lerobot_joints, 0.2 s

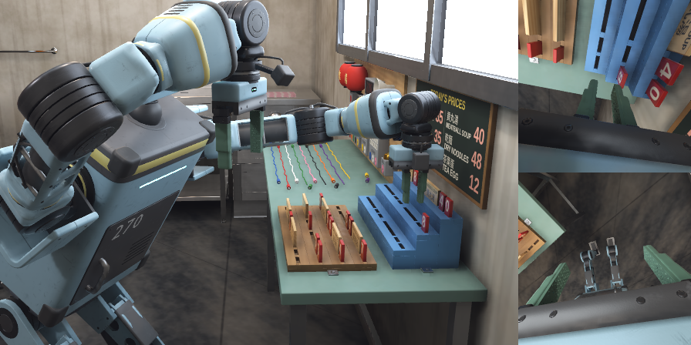R joints 160 30 -86 98 -53 107 -105, 415 -120 333, 0 0 -100, 0 -100 0, 110. L joints 126 36 -77 63 86 -105 -38, 641 313 152, 1 0 -100, 90 43 1, 22. Torso joints 335. Base. Camera 795 -901 541, -39 88 -27, 91 41 -1
{"right_j1.pos": 159.6, "right_j2.pos": 30.0, "right_j3.pos": -86.0, "right_j4.pos": 97.8, "right_j5.pos": -53.3, "right_j6.pos": 106.6, "right_j7.pos": -105.5, "right_grip.pos": 100, "left_j1.pos": 126.3, "left_j2.pos": 35.5, "left_j3.pos": -76.7, "left_j4.pos": 62.8, "left_j5.pos": 85.6, "left_j6.pos": -105.5, "left_j7.pos": -37.7, "left_grip.pos": 20, "t1.pos": 335.5, "forward.pos": 0.0, "left.pos": 0.0, "turn_left.pos": 0.0}

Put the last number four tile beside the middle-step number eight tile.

{"right_j1.pos": 160.2, "right_j2.pos": 29.8, "right_j3.pos": -85.7, "right_j4.pos": 97.2, "right_j5.pos": -53.0, "right_j6.pos": 107.1, "right_j7.pos": -105.5, "right_grip.pos": 100, "left_j1.pos": 126.1, "left_j2.pos": 41.5, "left_j3.pos": -77.9, "left_j4.pos": 78.9, "left_j5.pos": 90.0, "left_j6.pos": -105.0, "left_j7.pos": -27.1, "left_grip.pos": 20, "t1.pos": 330.7, "forward.pos": 0.0, "left.pos": 0.0, "turn_left.pos": 0.0}
